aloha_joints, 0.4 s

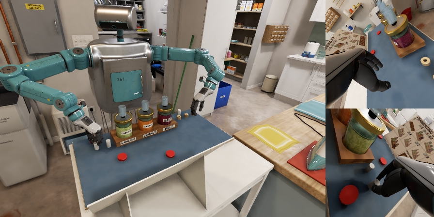R joints 67 76 -80 121 67 -42 13, 425 -274 955, 0 0 -100, 79 61 0, 8, tips 15 30 124, 15 62 125, 6 44 74. L joints 96 58 -97 88 121 -58 -55, 503 261 1024, 0 -1 -100, -27 96 -1, 46, tips 15 -16 125, 21 -77 125, 4 -77 125. Torso joints 355. Base. Camera 1086 -331 1480, -74 46 -49, 51 86 4
[1.669, 1.011, -1.699, 1.539, 2.105, -1.018, -0.956, 0.48, 0.015, -0.016, 0.125, 0.021, -0.077, 0.125, 0.004, -0.077, 0.125, 1.170, 1.329, -1.396, 2.120, 1.175, -0.735, 0.223, 0.08, 0.015, 0.030, 0.124, 0.015, 0.062, 0.125, 0.006, 0.044, 0.074, 0.355, 0.000, 0.000, 0.000]

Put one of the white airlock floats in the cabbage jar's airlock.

[1.668, 1.011, -1.699, 1.538, 2.105, -1.018, -0.957, 0.48, 0.015, -0.016, 0.125, 0.021, -0.077, 0.125, 0.004, -0.077, 0.125, 1.300, 1.333, -1.284, 2.214, 1.298, -0.946, 0.276, 0.04, 0.015, 0.033, 0.124, 0.015, 0.061, 0.125, 0.006, 0.044, 0.071, 0.355, 0.000, 0.000, 0.000]
